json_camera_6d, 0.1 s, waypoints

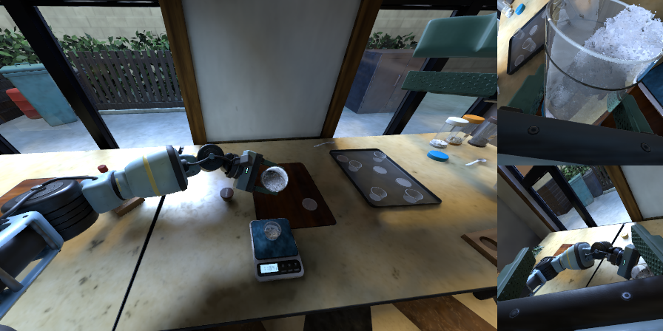R 169 -95 158, -75 -36 55, 63 -15 76, 110. L 85 45 506, 91 31 29, -30 95 -8, 66. Base. Head 7 39. Camera 497, 0 -78 -63
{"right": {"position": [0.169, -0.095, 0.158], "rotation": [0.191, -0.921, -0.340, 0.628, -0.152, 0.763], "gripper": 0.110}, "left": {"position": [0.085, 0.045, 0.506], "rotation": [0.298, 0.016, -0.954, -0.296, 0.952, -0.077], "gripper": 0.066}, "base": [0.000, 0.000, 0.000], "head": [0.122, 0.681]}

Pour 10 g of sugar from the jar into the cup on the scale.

{"right": {"position": [0.169, -0.094, 0.157], "rotation": [0.190, -0.922, -0.338, 0.629, -0.150, 0.763], "gripper": 0.110}, "left": {"position": [0.083, 0.007, 0.477], "rotation": [0.298, -0.001, -0.954, -0.296, 0.951, -0.093], "gripper": 0.055}, "base": [0.001, 0.000, 0.000], "head": [0.118, 0.684]}
